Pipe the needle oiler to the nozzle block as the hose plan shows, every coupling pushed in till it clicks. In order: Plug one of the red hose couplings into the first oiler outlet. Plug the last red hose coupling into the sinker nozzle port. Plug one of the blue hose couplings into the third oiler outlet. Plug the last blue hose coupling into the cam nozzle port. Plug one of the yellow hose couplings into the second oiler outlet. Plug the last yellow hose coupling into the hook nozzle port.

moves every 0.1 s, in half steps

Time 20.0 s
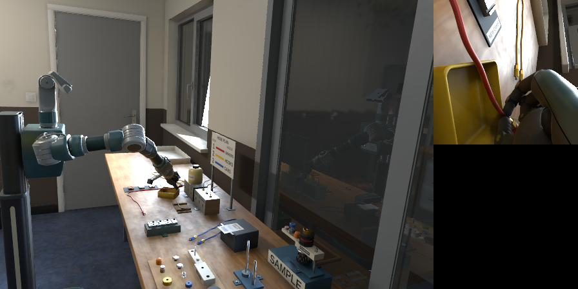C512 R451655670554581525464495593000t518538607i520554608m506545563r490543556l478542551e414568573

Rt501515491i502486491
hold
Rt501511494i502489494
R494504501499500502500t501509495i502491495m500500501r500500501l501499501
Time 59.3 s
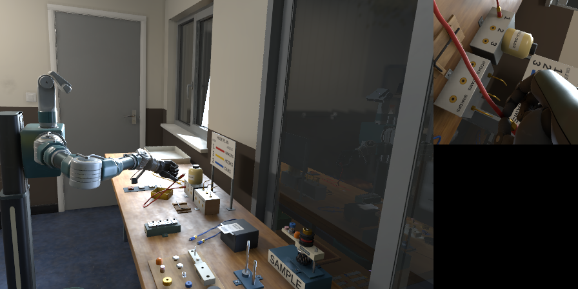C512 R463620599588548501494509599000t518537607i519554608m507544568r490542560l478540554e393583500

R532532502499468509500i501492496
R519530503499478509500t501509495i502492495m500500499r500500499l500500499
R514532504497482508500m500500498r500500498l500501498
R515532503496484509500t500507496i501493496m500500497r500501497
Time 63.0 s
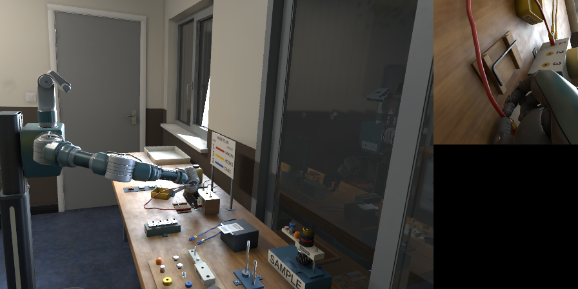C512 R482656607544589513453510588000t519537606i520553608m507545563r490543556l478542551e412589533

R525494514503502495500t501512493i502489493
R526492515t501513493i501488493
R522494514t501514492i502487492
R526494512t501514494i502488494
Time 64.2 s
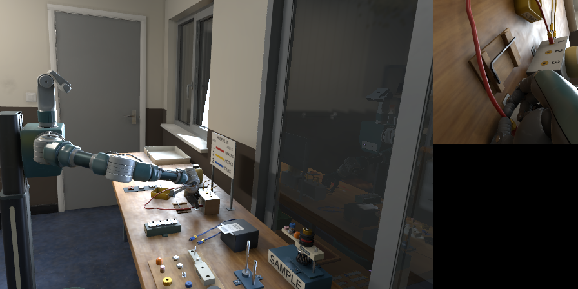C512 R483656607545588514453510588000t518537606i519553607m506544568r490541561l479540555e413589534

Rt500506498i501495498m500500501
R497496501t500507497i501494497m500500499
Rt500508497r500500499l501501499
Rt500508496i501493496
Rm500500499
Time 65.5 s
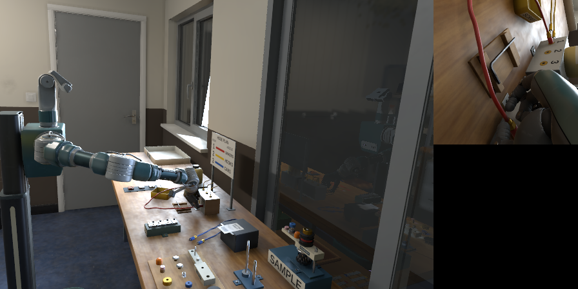C512 R482656607545588514454510588007t518531606i518563608m506544572r490540566l479540558e412588532

R491480499m500500502
R487462494501502498500l500500501
R484446485507514500500m500500501
R483444475514530500500
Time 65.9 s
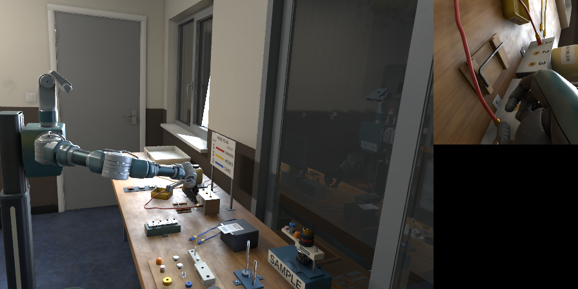C512 R480647605546588514460506591006t518532606i518562608m506544574r490540566l478539560e410585527

R489458466523546498500
R495476463529556500500
R499486461531560501500
R500488464529558500500
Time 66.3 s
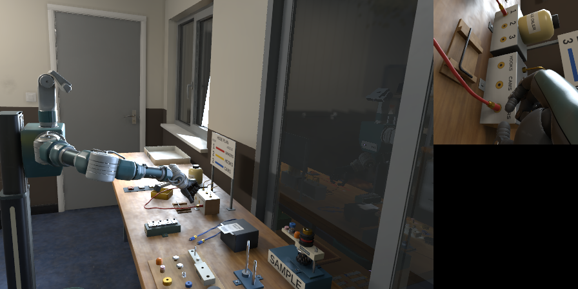C512 R480642596552585511500487599006t518532606i518562608m506544574r490540566l478539560e403581512

R498490474522542500500e483454479
R496492488513524502500e495460497
R497494493509518501500
R496498492506514502500
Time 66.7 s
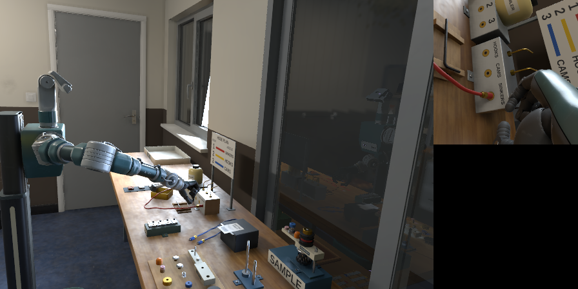C512 R480641593553584510518477596006t518532606i518562608m506544574r490540566l478539560e400572510

R493496496506512502500e496498495
R492498494506514502500e488532478
R494498491507516500500e486544474
R498496489507516500500e485542476
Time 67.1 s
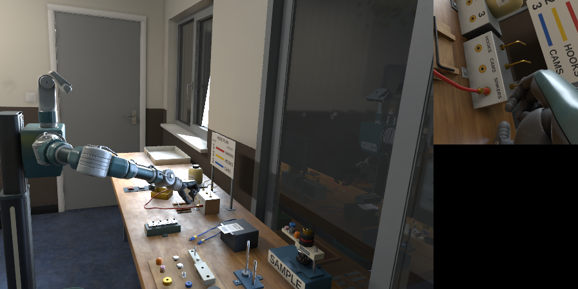C512 R480641591553584509529472592006t518532606i518562608m506544574r490540566l478539560e398576506

R498494489511520502500
R499492480517534504500
R497490472519544503500
R499488466524552504500
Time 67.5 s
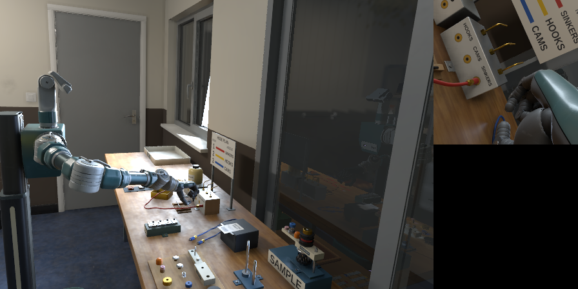C512 R480640586553585506549464580006t518532606i518562608m506544574r490540566l478539560e394587501

R501484462527558503500
R500484464527558503500
R500486467525554502500
R499490473519542503500
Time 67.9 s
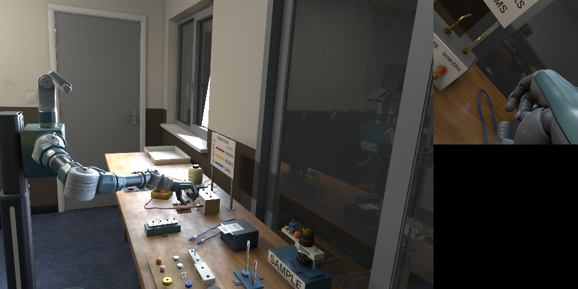C512 R480637577551586501578453541006t518532606i518562608m506544574r490540566l478539560e390593498

R498494482512530503500
R498496492506516502500
R497498501
hold
hold
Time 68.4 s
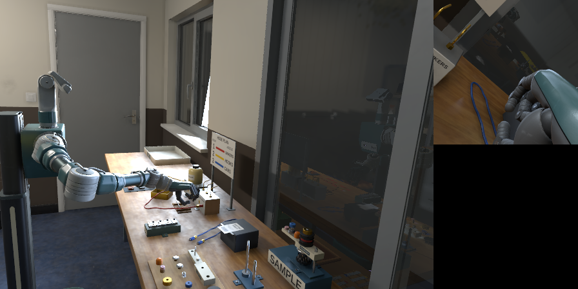C512 R480636575550587499583453531006t518532606i518562608m506544574r490540566l478539560e390593498

R497498501
hold
B502500500
B511500500
B523500500
B530500500
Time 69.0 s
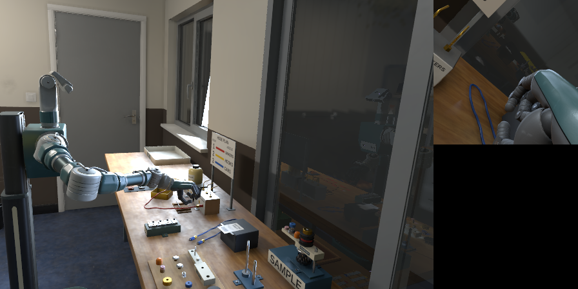C512 R484636576550586500582452531006t518532606i518562608m506544574r490540566l478539560e394593500

B528500501
B517501501
hold
hold
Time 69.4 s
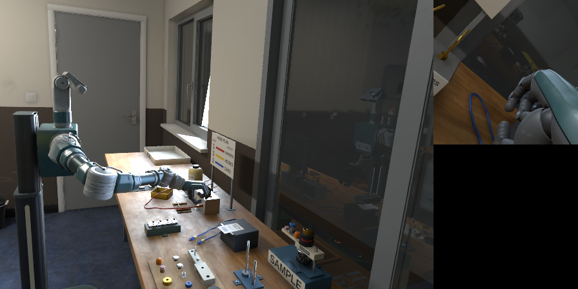C512 R493637581550587499583453531006t518532606i518562608m506544574r490540566l478539560e402593503

hold
hold
hold
hold
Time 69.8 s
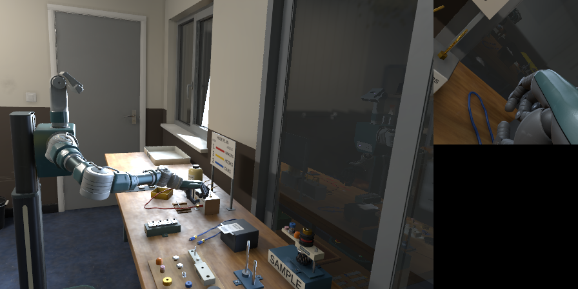C512 R491636580550587500582453531006t518532606i518562608m506544574r490540566l478539560e401593503

hold
hold
hold
R498500499500502500500
R501504488503510502500
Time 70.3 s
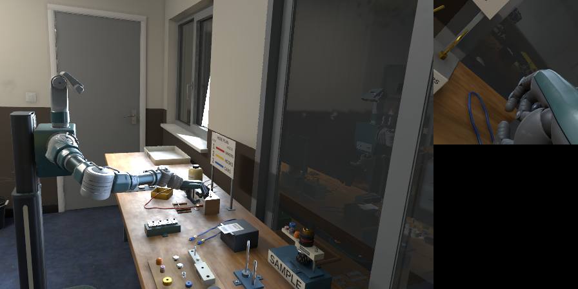C512 R491636580550587499582453531006t518532606i518562608m506544574r490540566l478539560e402593503

R502508475507520507500
R505516456509536511500
R508524441512550515500
R509530432512558518500
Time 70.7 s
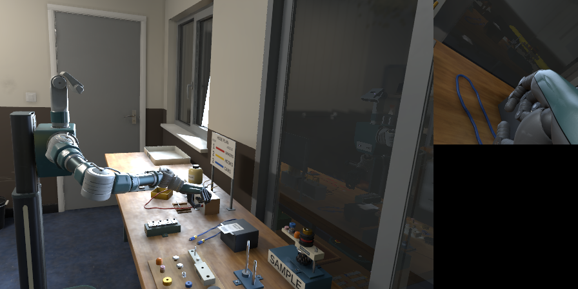C512 R493640571542591494591458505006t518532606i518562608m506544574r490540566l478539560e402595504

R511530426510564518500
R512528424503566521500
R510526430498564528500e532504538
R510524435493560532500
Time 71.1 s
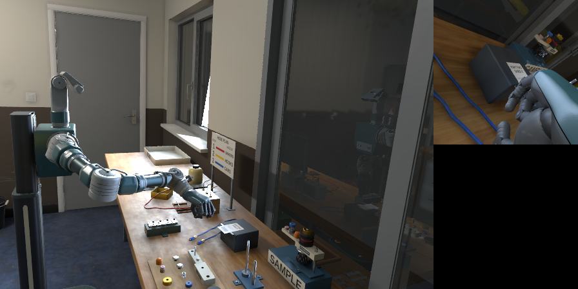C512 R495647556524596485590472466006t518532606i518562608m506544574r490540566l478539560e407597510

R509522439487558534500
R508520448483552537500
R506516458483542537500
R503510471486532529500
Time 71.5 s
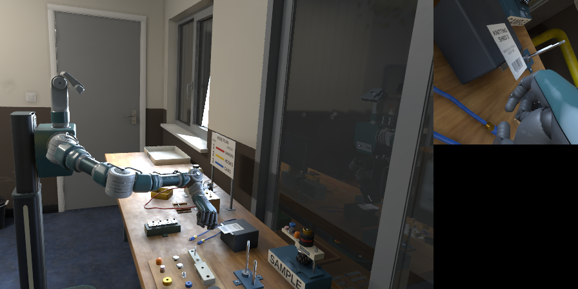C512 R496652542486595472572491431006t518532606i518562608m506544574r490540566l478539560e416599524

R502506479490522519500
hold
R498498496
R496498499498500499500
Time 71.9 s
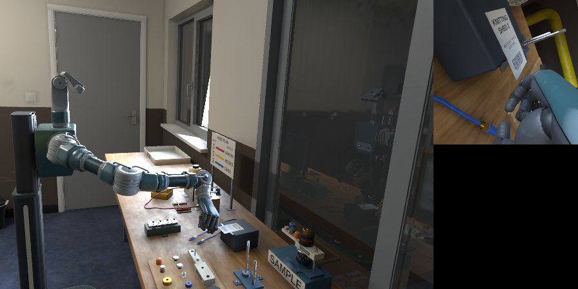C512 R496653539474592470565494425006t518532606i518562608m506544574r490540566l478539560e419599530

R497498501
hold
R496500502
R491508503498502499500
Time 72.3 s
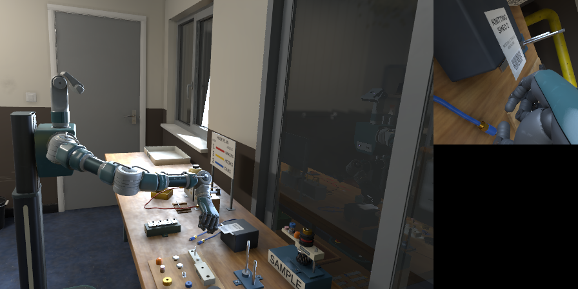C512 R496654539475592470565493424006t518532606i518562608m506544574r490540566l478539560e419599531

R485520505497504498500
R487528508
R493532510
R502530508500502500500
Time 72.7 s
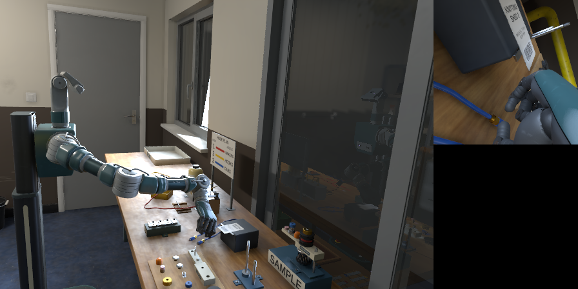C512 R494659541475592469564491424006t518532606i518562608m506544574r490540566l478539560e419602532

R503526507
R503520507
R502516504
R499510502
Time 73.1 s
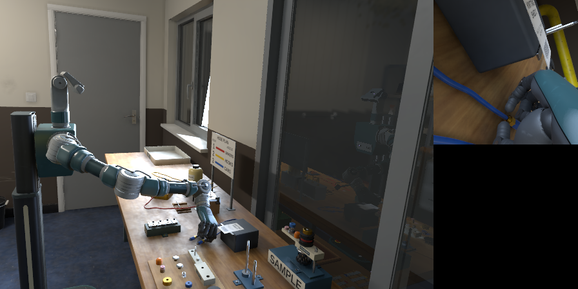C512 R495664542474592469563492423006t517532606i518562608m506544574r490540566l478539560e420604535

hold
R497502501t501500501
Rt501502501i500497500
Rt501504500i501495500
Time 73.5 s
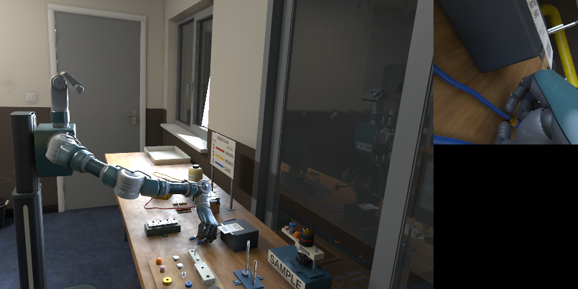C512 R496665542474592469563492423005t517533606i518561608m506544574r490540566l478539560e420605536

Rt501504500
Rt501504500i501495500
Ri500495500
hold
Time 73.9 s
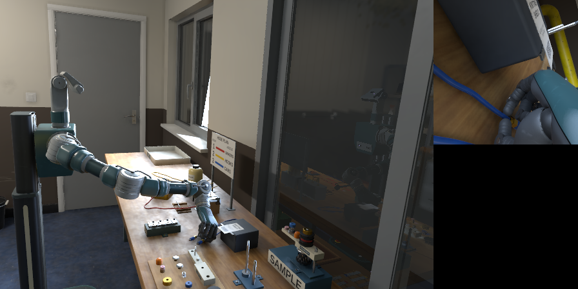C512 R496665542475592469563492423000t517536606i519556608m506544574r490540566l478539560e420605536

Rt500502500i500495500
Ri501495500
Rt501503500
Rt501504500i501495499
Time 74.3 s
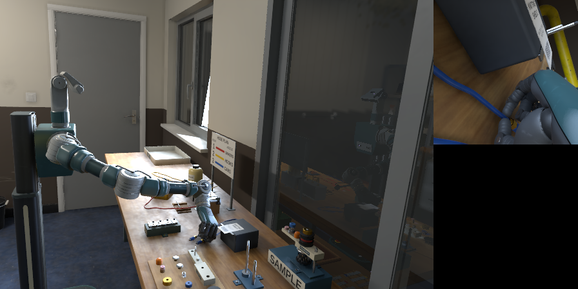C512 R496665542475592469563491423000t517537607i519554609m506544574r490540566l478539560e420604536

Rt500501499i500498499
Rt501504497i501495497m500500499r500501499l501500499
Rt501507496i501493496m500500497r500500497l501500497
Ri501492496
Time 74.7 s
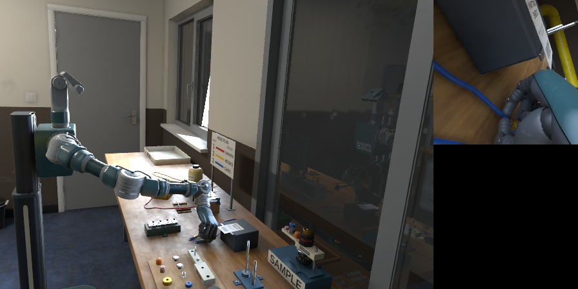C512 R496665542475592469563491423000t518537606i519554608m506544572r491540564l479540558e420605536

R494500501m500500497r500500497
R493494500m500500497r500500497l500500498
R491486499m500500497l500500498
R488480497t500506497i501494497m500500497r500500497l500500498
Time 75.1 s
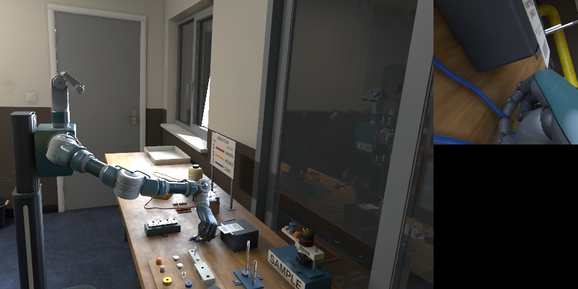C512 R495664542474592469563492423000t518537607i519553608m506544569r491540561l479540556e419604534

R486478496t500504498i501496498m500500497r500500497l500501498e497484483
R487478494m500500497r499501498l500501498
R489480495
R492488497t500504498r499502500
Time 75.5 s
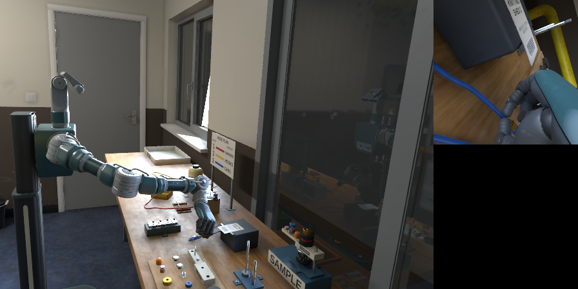C512 R493659540475592469563491423000t518537607i519553609m507544566r490540559l478541553e419601531

R494494501m500500501
hold
R497498501l500500501
R497494501
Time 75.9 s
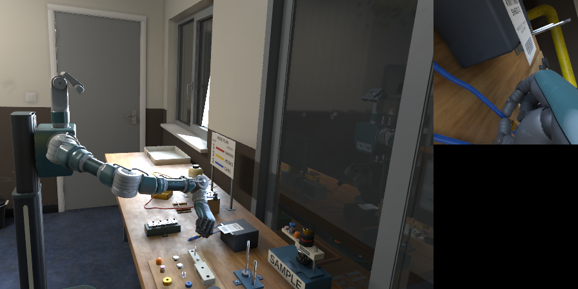C512 R493659540474592469563491423000t518537607i519553609m507544566r490542559l478541553e418601530

R499478502498498503500t501507496i501493496m500500499r500500499l500500499
R501456503494496508500m500501498r500501498l501501498
R502428504490494512500
R503406507487490516500m500501498r500501498l500501498
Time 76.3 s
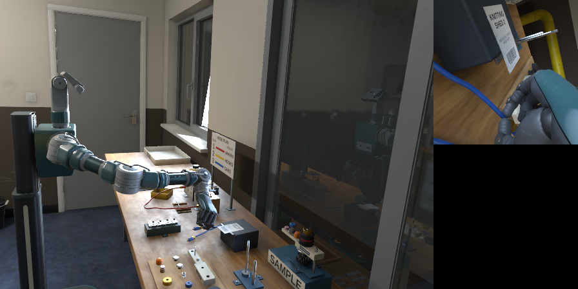C512 R493650540470589464566492425000t518537607i519553608m507545565r490542558l479541552e420598532

R504386508485488519500m500500498
R506374509484486521500
R506368509482484519500t501508496i502493496m500500499e516440530
R506370509483484518500t501510495i502491495e513436528
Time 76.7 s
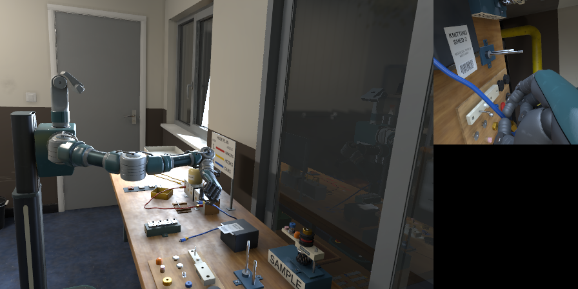C512 R495620541462578449575494435000t518537607i520553608m507545563r490543556l478542551e423587536

R507370507482484517500t501511494i502490494e511438534
R506370509481482518500t501512493i501489492e509442537
R506368509482482517500t501514492i501487491e506438538
R506370509480482516500t502515491i503486491
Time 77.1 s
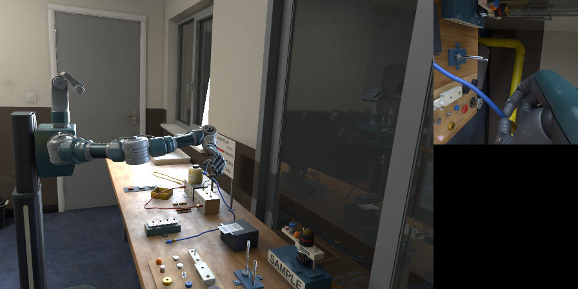C512 R496595542460566437583496444000t518537607i519553608m507545563r490543556l478542551e425573543

R506372509480480516500
R505372511478480515500
R502370511480480513500
R500370514480476513500
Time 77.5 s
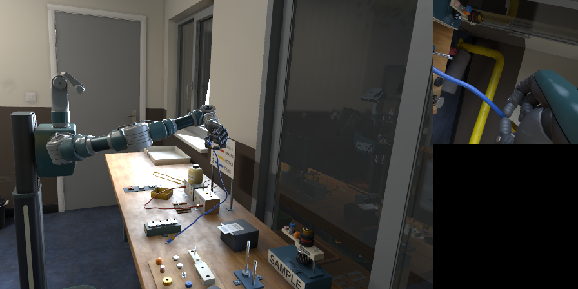C512 R498563544465550421591498459000t518537607i519553608m507545563r490543556l478542551e424560551

R495372516479474510500e486442522
R491372518479472510500e481442514
R486372524480466508500e479446503
R480376530481462507500e476450489
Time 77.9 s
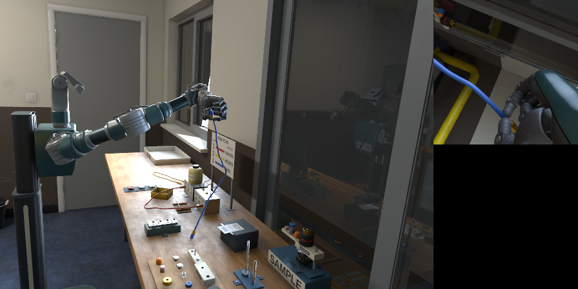C512 R498539547479536409597500478000t518537607i519553608m507545563r490543556l478542551e420548554

R468382534482456505500e472454470
R459390540485450505500e469460456
R449412545491448503500e472470448
R445436547495450504500e475482447
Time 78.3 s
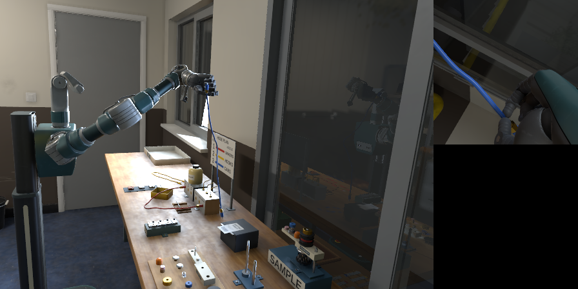C512 R490514557517525405598503518000t518537607i519553608m507545563r490543556l478542551e413539545

R449462541499458502500e481492456
R458480535503468502500
R470492523503478502500
R480496516502486501500
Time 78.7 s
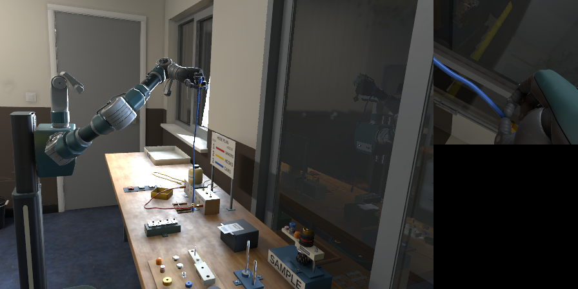C512 R483510563537526411592504539000t518537607i519553608m507545563r490543556l478542551e410538537

R488498507t501511494i502490494r500501499
Rt500507496i501493496
hold
hold
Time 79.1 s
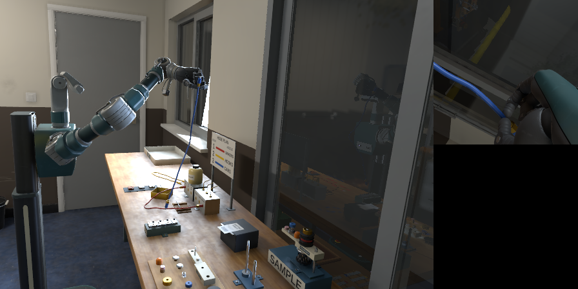C512 R482510563538526411591504540000t518537607i519553608m507545563r490543556l478542551e410538536

hold
hold
R495498504
hold
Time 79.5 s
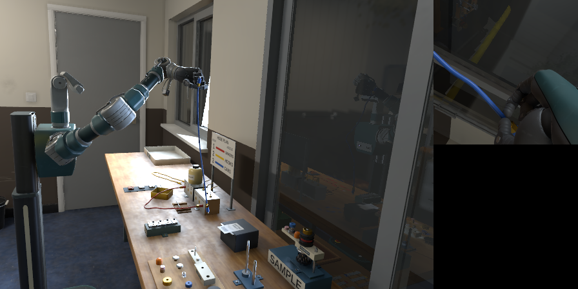C512 R482510564538526411591504540000t518537607i519553608m507545563r490543556l478542551e410538536

hold
hold
hold
B499503500
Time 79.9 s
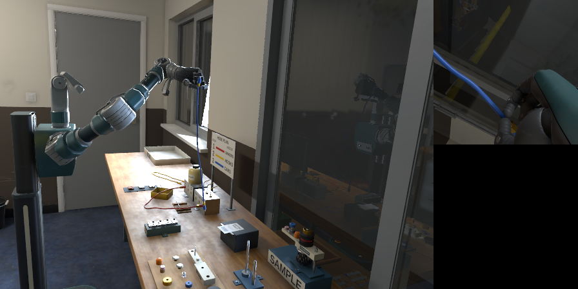C512 R482510564538526411591504540000t518537607i519553608m507545563r490543556l478542551e410538536

B496514500
R493496503 B492530500
B489544500
B487551500
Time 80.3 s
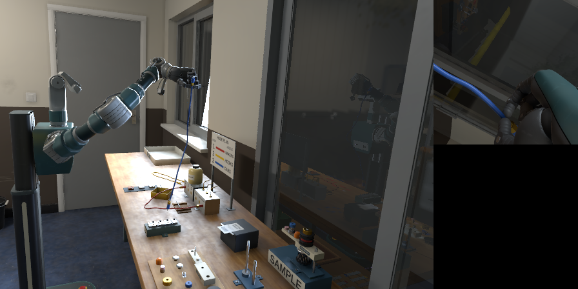C512 R473510575538526411591504540000t518537607i519553608m507545563r490543556l478542551e403537546

B488548500
B491537500
B495521500
hold
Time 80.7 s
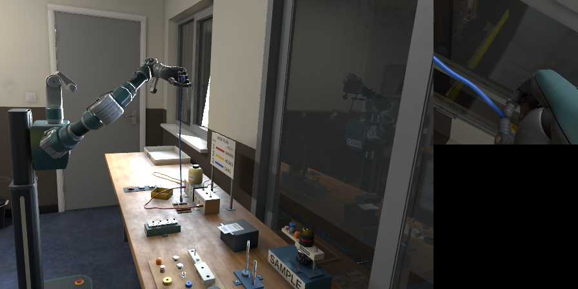C512 R464509587538526411591504540000t518537607i519553608m507545563r490543556l478542551e392538559

hold
hold
hold
hold
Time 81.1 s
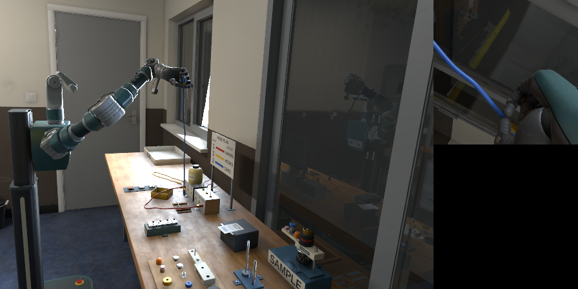C512 R466510585538527411591504540000t518537607i519553608m507545563r490543556l478542551e393538558

hold
hold
hold
hold
